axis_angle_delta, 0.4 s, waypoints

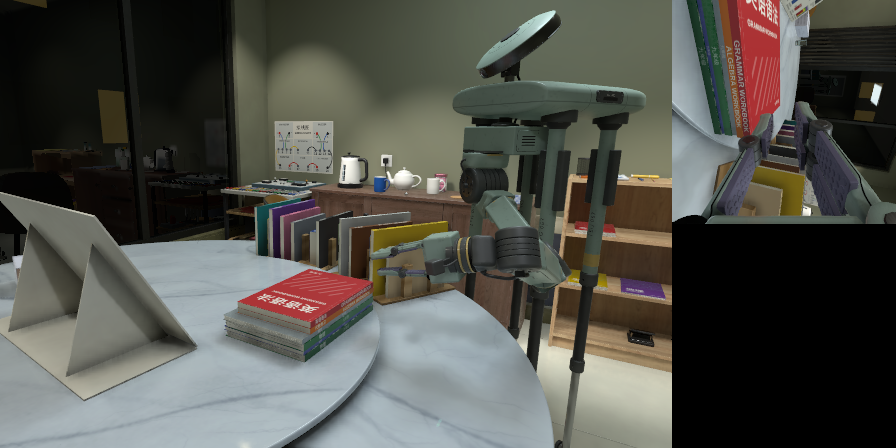R 754 279 131, 52 -82 -25, 13 -21 97, 23. Base. Camera 1203 956 379, -44 -88 -21, -90 45 1

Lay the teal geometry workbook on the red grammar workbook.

position: -0.6 -0.2 0.4; rotation: 0.67 0.59 -0.45 1.1
base: 0.0 0.0 0.0
